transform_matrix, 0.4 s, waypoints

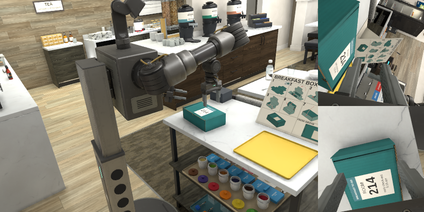R 490 -63 172, 0 0 -100, -100 -1 0, 80. L 448 151 160, 80 -56 -21, 25 0 97, 30. Base. Camera -284 -1033 719, 38 83 -41, 88 -46 -10
right matrix: 0.005 -1.000 0.000 0.490 -1.000 -0.005 0.004 -0.063 -0.004 0.000 -1.000 0.172; gripper: 0.080
left matrix: 0.538 0.253 0.804 0.448 0.831 -0.002 -0.556 0.151 -0.139 0.967 -0.212 0.160; gripper: 0.030
base: 0.000 0.000 0.000

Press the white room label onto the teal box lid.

right matrix: 0.006 -1.000 -0.001 0.489 -1.000 -0.006 0.000 -0.110 0.000 0.001 -1.000 0.187
left matrix: 0.538 0.254 0.804 0.447 0.831 -0.002 -0.556 0.151 -0.140 0.967 -0.212 0.161
